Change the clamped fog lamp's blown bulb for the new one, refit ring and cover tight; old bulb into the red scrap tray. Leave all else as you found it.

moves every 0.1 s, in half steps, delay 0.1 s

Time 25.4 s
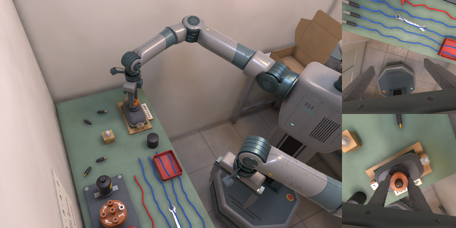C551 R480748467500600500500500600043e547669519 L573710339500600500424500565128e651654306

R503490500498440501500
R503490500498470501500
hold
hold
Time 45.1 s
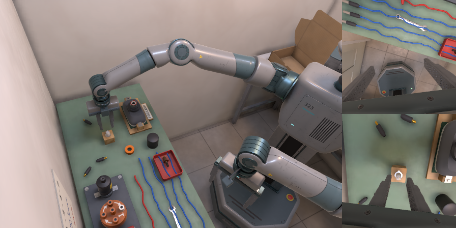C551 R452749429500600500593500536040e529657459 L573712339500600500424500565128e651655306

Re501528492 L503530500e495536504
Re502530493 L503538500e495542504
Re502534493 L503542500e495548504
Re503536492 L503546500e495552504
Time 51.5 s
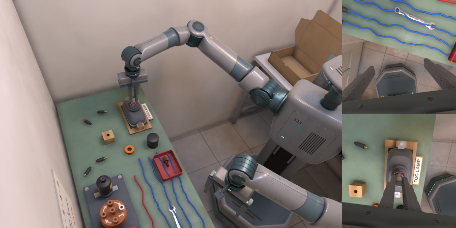C551 R479743467500600500594500535017e550673516 L573735339500600500424500565128e651679306

R504510502
hold
hold
hold
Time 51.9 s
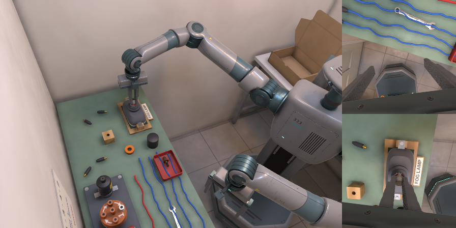C551 R480745467500600500594500535017e550674517 L573735339500600500424500565128e651679306

R503500500500498500519
hold
hold
hold
hold
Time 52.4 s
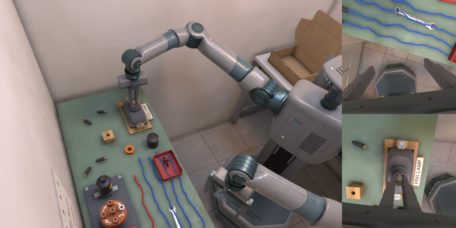C551 R480745467500600500593500536017e550674516 L573735339500600500424500565128e651679306

hold
R504494502
R504484502
R504474499
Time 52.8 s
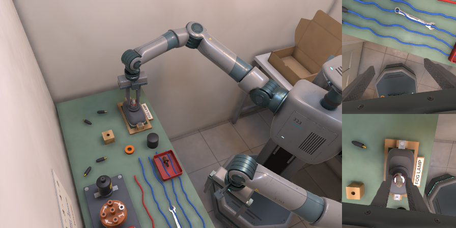C551 R479745467500600500593500536036e550674517 L573735339500600500424500565128e651679306

R503454495500498500500
R504442483500494500528
R503440461500484500500
R504452434500472500500
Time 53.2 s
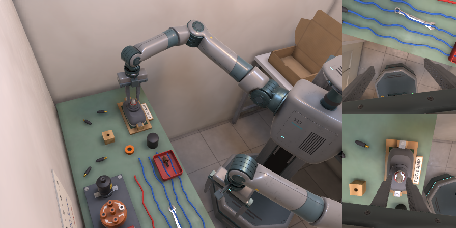C551 R479739466500600499593500537037e550671515 L573735339500600500424500565128e651679306

R502480404500458500500e476456426
R502506382500448500500
R501536375500442500500
R502556377498440501500
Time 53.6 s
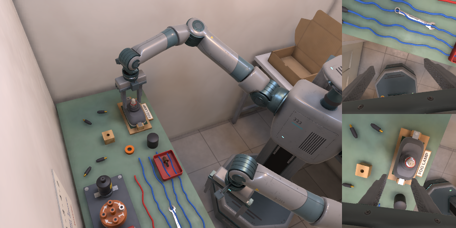C551 R479734451500600500582500557064e546663504 L573735339500600500424500565128e651678306

R502570380498438501500 L503498500
R503574384498438501500
R503572390498442501500
R502566404498450501500
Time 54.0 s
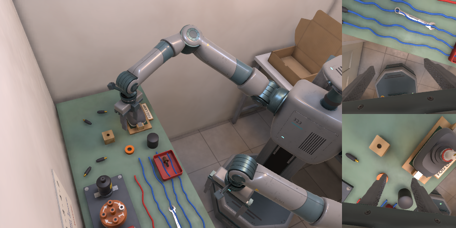C551 R479746429500600501556499583064e540663487 L573735339500600500424500565128e651678306

R500550426497462500500
R502534451497474500500
R503516473
R502504490497494503500
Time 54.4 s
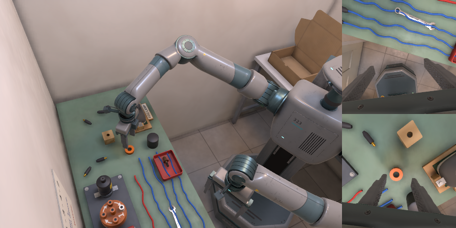C551 R479756414501600501531499595064e535667474 L573736339500600500424500565128e651678306

hold
hold
hold
R504508502500500500497
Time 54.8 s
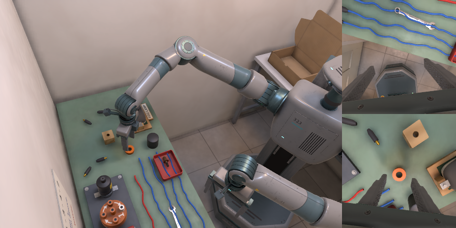C551 R479757413500600499530501595064e535667475 L573735339500600500424500565128e651678306

R504520502
R504542502
R504558502502500499500
R504564502
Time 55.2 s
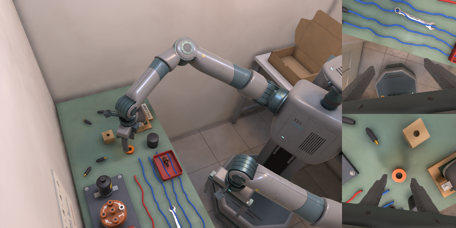C551 R479762413500600499530501595061e534669474 L573735339500600500424500565128e651678306

R504560502
R503542500
R504526502
hold
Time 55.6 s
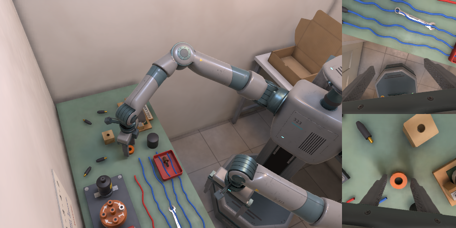C551 R479771413501600500530500595061e532673473 L573736339500600500424500565128e651678306

hold
hold
R502496499501500502460
R502496499501500502460
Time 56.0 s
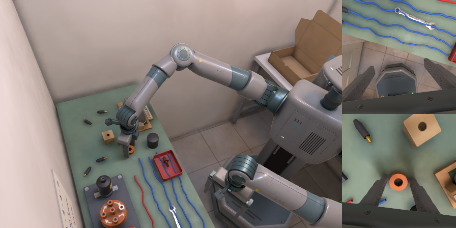C551 R479773413500600500530500595046e532673473 L573735339500600500424500565128e651678306

R503496500500500500460
R504498502500500500490
R504498502500500500490
R503498500500500500490
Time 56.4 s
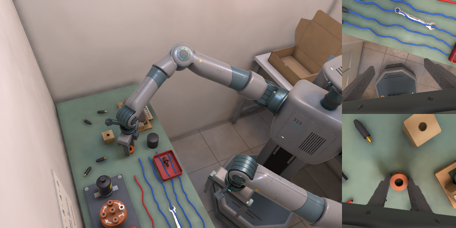C551 R479773413500600500530500596043e532673472 L573735339500600500424500565128e651678306

hold
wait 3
R503486503
R504474507500498500500
R503450519500492500500e510480515
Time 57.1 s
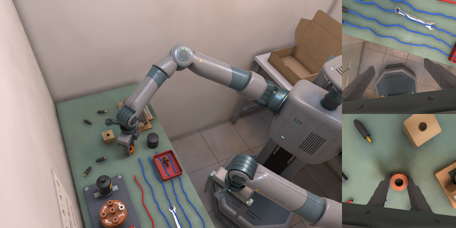C551 R479772414500600500530500596043e532673473 L573736339500600500424500565128e651678306

R503428534500484500500
R503406556500476500500
R504396573500468500500
R505396588500464500500
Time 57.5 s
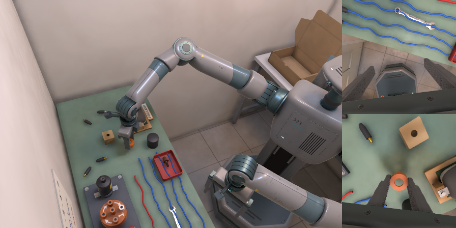C551 R479760420500600500519500598043e536668483 L573735339500600500424500565128e651678306

R506398595503462500500
R505404604503462500500
R505412610503460500500
R504430615502460499500
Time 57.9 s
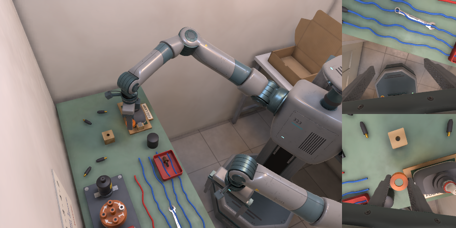C551 R479744435500600500499500600043e540668495 L573735339500600500424500565128e651679306

R504448621502462499500
R504474618502466499500
R505496607503470500500
R505520580504478499500
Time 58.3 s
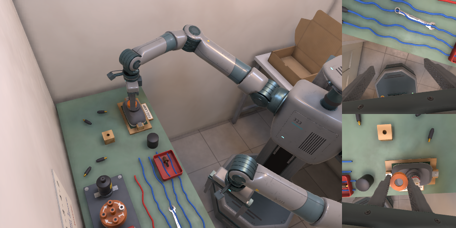C551 R480734458500600499473501596043e546679513 L573735339500600500424500565128e651679306

R505530551504486499500
R504532526503492500500
R502524511
R504512505
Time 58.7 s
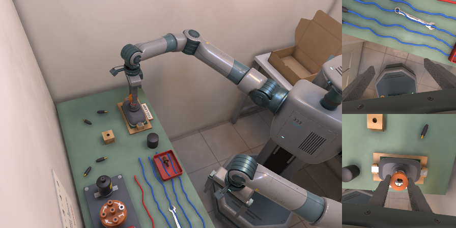C551 R480739466500600500464500593043e547687517 L573736339500600500424500565128e651679306

R504504502500500500500
hold
hold
hold
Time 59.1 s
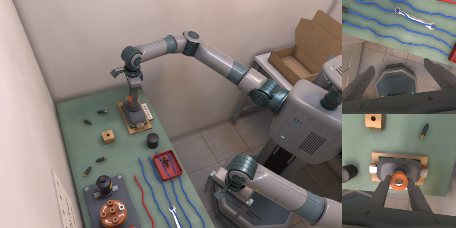C551 R480741467500600500464500593043e547687518 L573735339500600500424500565128e651679306

R504498502
R504500502
R504508502
R504514502
R504520502
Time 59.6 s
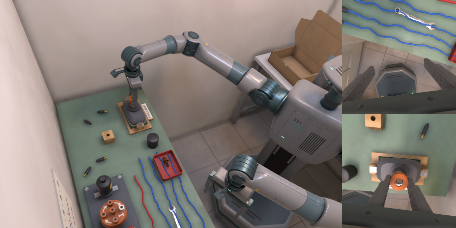C551 R480742467500600500464500593043e547689518 L573735339500600500424500565128e651679306

R504522502
R504522502
R504518502
R504512502
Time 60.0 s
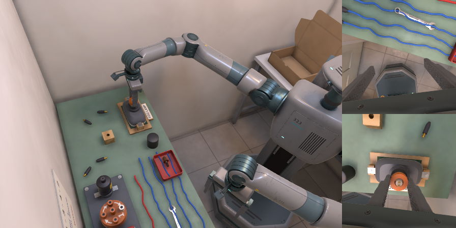C551 R480746467500600500464500593043e547692519 L573735339500600500424500565128e651679306

R504508502
hold
R504500502500500500500
hold
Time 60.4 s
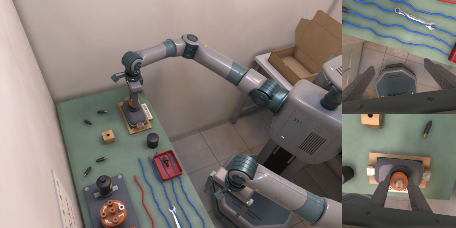C551 R480747467500600500464500593043e546692519 L573735339500600500424500565128e651679306

hold
R504500502500520500500
R504500502500544500500
R504500502500580500500
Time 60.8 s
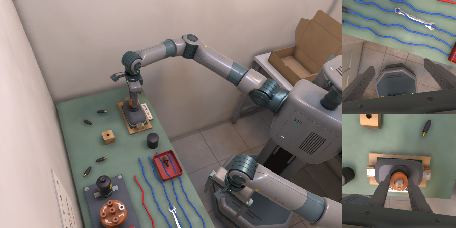C551 R480747467500600500470500595043e546692519 L573735339500600500424500565128e651679306

R504500502500610500500
R504500502500630500500
R504500502500636500500
R504500502500636500500
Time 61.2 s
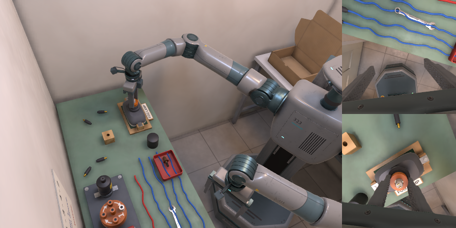C551 R480748467500600500535500594043e547691519 L573735339500600500424500565128e651679306

R504500502500636500500
R504500502500636500500
R504500502500636500500
R504500502500636500500
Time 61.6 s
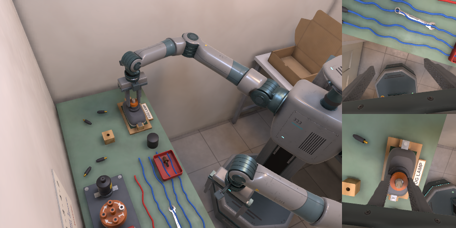C551 R480748467500600500596500528043e547690518 L573735339500600500424500565128e651679306

R504500502500636500500
R504500502500636500500
R504500502500636500500
R504500502501636502500e497500497
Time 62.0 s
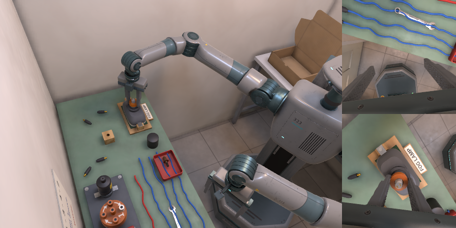C551 R480748467501600500585499448043e547689518 L573735339500600500424500565128e651679306

R504500502501638502500
R504500502500636500500
R504500502500636500500
R504500502501636502500
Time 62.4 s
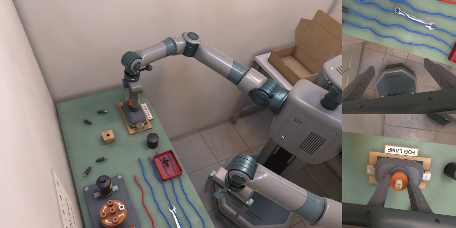C551 R480748467501600500519500402043e547689519 L573735339500600500424500565128e651678306

R504500502501636502500
R504500502501636502500
R504500502500636500500
R504500502500636500500
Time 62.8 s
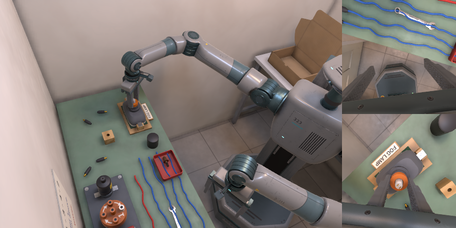C551 R480748467500600500439500420043e547688519 L573735339500600500424500565128e651678306

R504500502500634500500e503474495
R504500502500634500500
R504500502500636500500
R504500502500632500500
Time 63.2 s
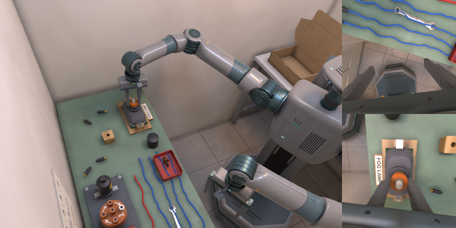C551 R480748467500600500400500491043e548684518 L573735339500600500424500565128e651679306

R504500502500610500500
R504498502500580500500
R504498502500546500500
hold
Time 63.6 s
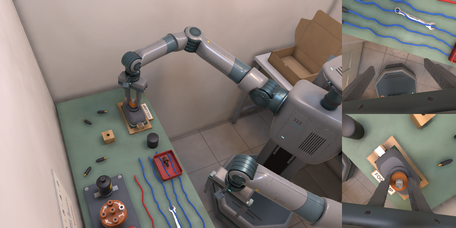C551 R480748467500600500411500545043e548681518 L573735339500600500424500565128e651679306

hold
hold
R504498502500500500513
hold
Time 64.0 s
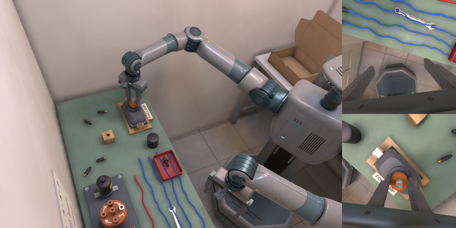C551 R480748467500600500412500547051e548681518 L573735339500600500424500565128e651679306

hold
hold
R504498502500496500500
R504498502500480500500
R504498502500458500500
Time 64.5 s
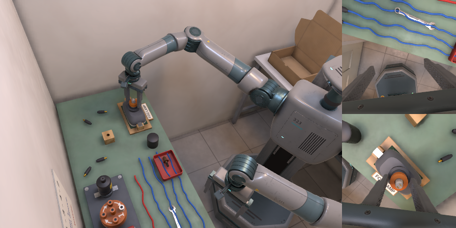C551 R480748467500600500412500547056e548681518 L573735339500600500424500565128e651679306

R503496500500422500500
R504496499500390500500
R504496499500372500500
R504498502500366500500
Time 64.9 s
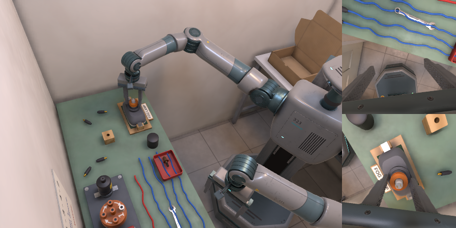C551 R480748467500600500400500497056e548684518 L573735339500600500424500565128e651679306

R504496502500366500500
R504498502500366500500
R504498502500366500500
R504498502500364500500
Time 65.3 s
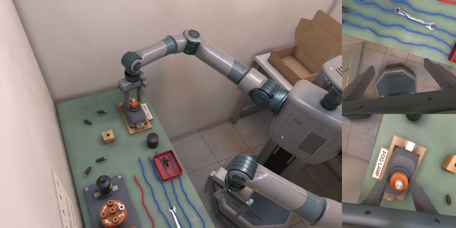C551 R480748467500600500427500432056e548686518 L573735339500600500424500565128e651679306

R504496502500364500500
R504496502500364500500
R504496502500366500500
R504498502500366500500
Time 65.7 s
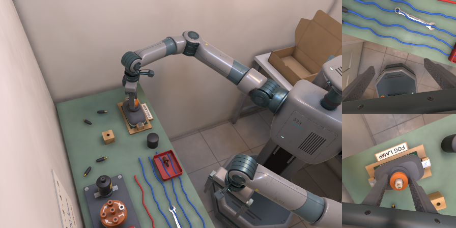C551 R480748467500600500512500401056e547688518 L573735339500600500424500565128e651679306

R504498502501366502500
R504498502501364502500
R506496500500364500500
R506496500500366500500
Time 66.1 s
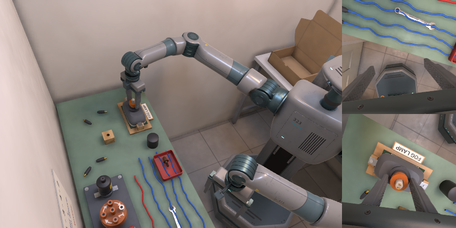C551 R480748467500600500582500442056e547690519 L573735339500600500424500565128e651679306

R504496502500366500500
R504496502500366500500
R504496502500364500500
R504496502500364500500
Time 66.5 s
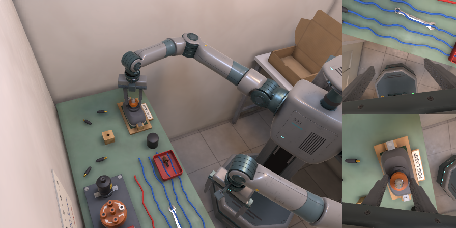C551 R480748467500600500598500521056e547690519 L573735339500600500424500565128e651679306

R504498502500366500500
R504498502500366500500
R504498502500366500500
R503496500500364500500
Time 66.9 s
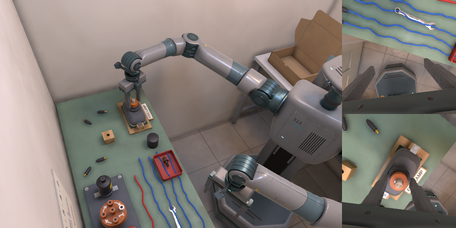C551 R480748467501600500550500586056e547691518 L573735339500600500424500565128e651679306

R503496500498368501500
R503496500498390501500
R504498502498420501500
R504498502500454500500
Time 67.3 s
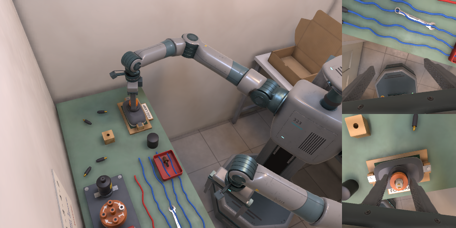C551 R480748467500600500478500597056e547692519 L573735339500600500424500565128e651679306

R506498500500480500460
R506496500500496500460
R504496502500500500460
R504496502500500500490
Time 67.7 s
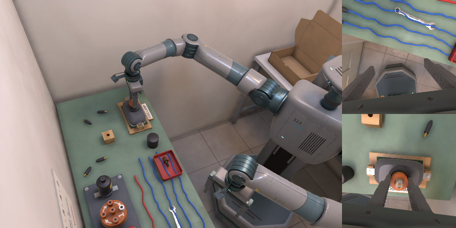C551 R480748467500600500464500593042e547692519 L573735339500600500424500565128e651679306

R504496502500504500490
R504496502500520500490
R504496502500544500500
R504496502501578502500
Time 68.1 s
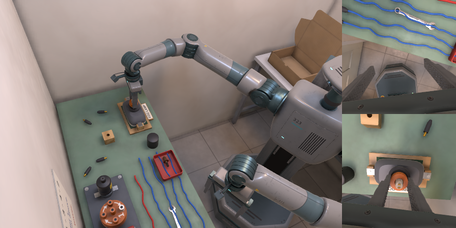C551 R480748467501600500471500596042e547691519 L573735339500600500424500565128e651679306

R504496502500610500500
R504498502500628500500e497500497
R504498502500634500500
R504498502501634502500
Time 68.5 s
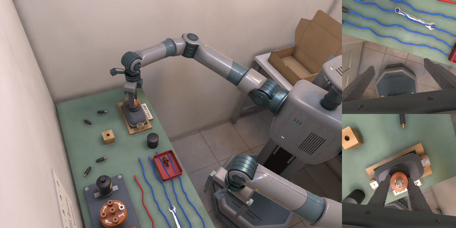C551 R480748467501600500525500597042e547691519 L573735339500600500424500565128e651679306

R504498502501634502500
R504498502501636502500
R504498502500636500500
R504498502500636500500
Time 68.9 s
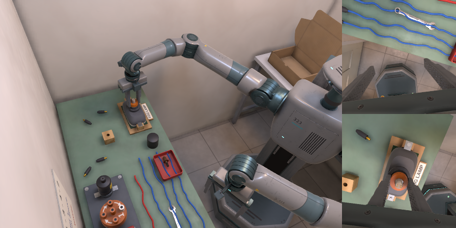C551 R480748467500600500593500537042e547691519 L573736339500600500424500565128e651678306

R504498502500634500500
R504498502501634502500
R504498502501634502500
R504498502500636500500
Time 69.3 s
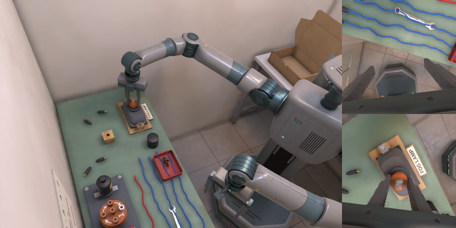C551 R480748467501600500594499466042e547690519 L573735339500600500424500565128e651678306

R504498502501636502500
R504498502501636502500
R504498502501634502500
R504498502501634502500
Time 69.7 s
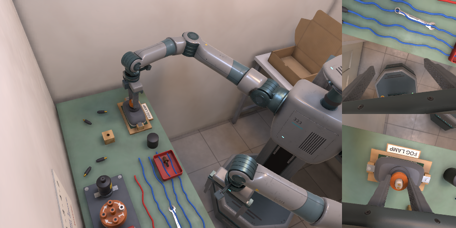C551 R480748467500600500528500404042e547689519 L573735339500600500424500565128e651678306

R504498502500634500500
R504498502500636500500
R504498502500636500500
R504498502500636500500
